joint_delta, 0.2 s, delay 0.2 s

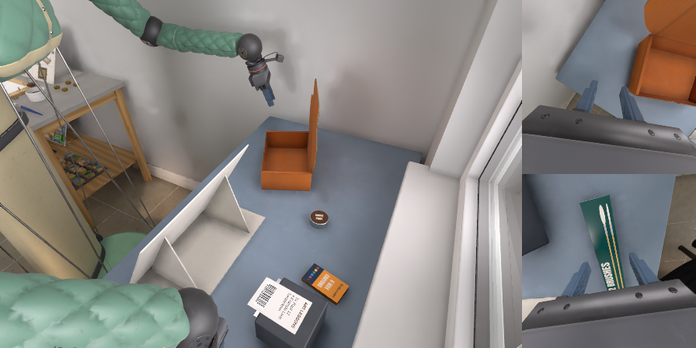R joints 70 69 -120 91 77 -41 55, 580 -610 44, 0 0 -100, -42 -91 0, 70. L joints 24 39 -41 102 34 -77 31, 755 261 162, 34 -5 -94, -14 -99 0, 41. Torso joints 926. Base. Camera 695 -821 700, 1 77 -64, 100 -4 -4

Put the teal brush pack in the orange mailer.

R474479504470506521495500
